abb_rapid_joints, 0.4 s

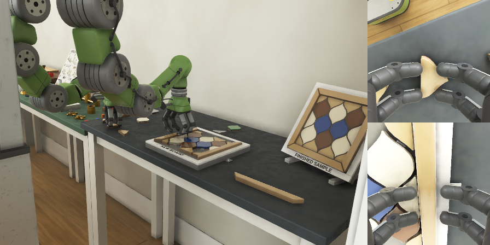R joints -22 14 29 65 128 137 60, 533 -19 32, 0 0 -100, 2 100 0, 26, tips 18 -21 130, 18 21 130, -18 21 130, -18 -21 131. L joints 12 -16 40 87 123 144 -1, 430 272 11, 0 0 -100, 38 93 0, 15, tips 19 16 131, 18 -15 131, -18 -15 131, -18 15 132. Torso joints 751. Base. Camera -346 -955 463, 67 69 -29, 72 -69 3
T_ROB_R: MoveAbsJ [-21.5,14.0,28.9,65.0,128.0,137.2,60.5], vmax, fine, tool0;
T_ROB_R: g_MoveTo 26.3;
T_ROB_R: Set_thumb [18.0,-21.1,130.2];
T_ROB_R: Set_index [18.4,21.1,130.3];
T_ROB_R: Set_middle [-18.4,21.2,130.2];
T_ROB_R: Set_ring [-18.4,-21.3,130.7];
T_ROB_L: MoveAbsJ [12.0,-15.8,40.2,86.7,122.9,144.0,-1.1], vmax, fine, tool0;
T_ROB_L: g_MoveTo 14.9;
T_ROB_L: Set_thumb [18.9,15.8,130.5];
T_ROB_L: Set_index [18.4,-15.1,130.6];
T_ROB_L: Set_middle [-18.4,-15.2,130.7];
T_ROB_L: Set_ring [-18.4,15.1,131.8];
Set_torso [750.7];
Set_base [0.0,0.0,0.0];

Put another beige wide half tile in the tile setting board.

T_ROB_R: MoveAbsJ [-18.9,8.9,38.1,64.5,122.5,144.6,41.2], vmax, fine, tool0;
T_ROB_R: g_MoveTo 26.6;
T_ROB_R: Set_thumb [18.0,-21.6,129.7];
T_ROB_R: Set_index [18.4,21.2,130.2];
T_ROB_R: Set_middle [-18.4,21.5,130.2];
T_ROB_R: Set_ring [-18.4,-21.3,130.1];
T_ROB_L: MoveAbsJ [5.2,-20.6,52.3,83.6,114.4,154.4,-13.0], vmax, fine, tool0;
T_ROB_L: g_MoveTo 0.2;
T_ROB_L: Set_thumb [18.7,11.1,127.8];
T_ROB_L: Set_index [18.4,-7.1,126.7];
T_ROB_L: Set_middle [-18.4,-6.5,126.7];
T_ROB_L: Set_ring [-18.4,4.1,125.9];
Set_base [-0.1,0.0,0.0];
